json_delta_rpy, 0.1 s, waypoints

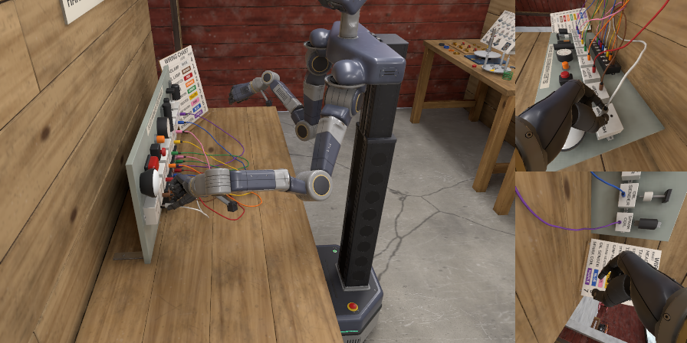R 423 -487 972, 32 -69 -64, 90 43 0, 13, tips 15 27 125, 15 66 125, 6 44 74, -10 41 66, -21 40 59. L 624 389 1000, 76 1 -65, -2 100 0, 2, tips 15 -35 124, 16 -60 125, 7 -45 63, -10 -43 57, -22 -42 51. Base. Camera 424 1415 1733, -5 -85 -52, -100 6 0

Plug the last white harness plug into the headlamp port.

{"right": {"position": {"x": 0.1, "y": -0.2, "z": -0.3}, "rotation": {"roll": 0.2, "pitch": -0.4, "yaw": 0.5}, "thumb": {"thumb_x": 0.1, "thumb_y": 0.0, "thumb_z": -0.8}, "index": {"index_x": -0.3, "index_y": -0.6, "index_z": -0.1}, "middle": {"middle_x": -0.1, "middle_y": -0.1, "middle_z": -0.3}, "ring": {"ring_x": 0.0, "ring_y": 0.0, "ring_z": -0.2}, "little": {"little_x": -0.5, "little_y": 0.0, "little_z": -0.7}}, "left": {"position": {"x": 6.0, "y": -0.4, "z": -22.0}, "rotation": {"roll": 0.0, "pitch": 5.5, "yaw": -0.4}, "grip": 0.02, "thumb": {"thumb_x": 0.4, "thumb_y": -4.1, "thumb_z": -1.3}, "index": {"index_x": 0.7, "index_y": 5.1, "index_z": -1.4}, "middle": {"middle_x": 0.0, "middle_y": 0.0, "middle_z": 0.2}, "ring": {"ring_x": 0.6, "ring_y": -0.3, "ring_z": -0.5}, "little": {"little_x": -0.1, "little_y": 0.0, "little_z": -0.9}}, "base": {"forward": -0.1, "left": 0.6, "turn_left": 0.0}}
